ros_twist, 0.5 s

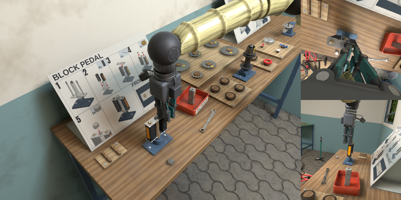R 699 -199 147, 0 -1 -100, -42 -91 1, 9. Camera 525 294 667, 31 -68 -66, -93 -37 -6

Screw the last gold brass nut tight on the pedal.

twist: {linear: {x: 0.000, y: -0.027, z: 0.011}, angular: {x: 0.00, y: 0.00, z: 1.59}}
gripper: {position: 0.025}
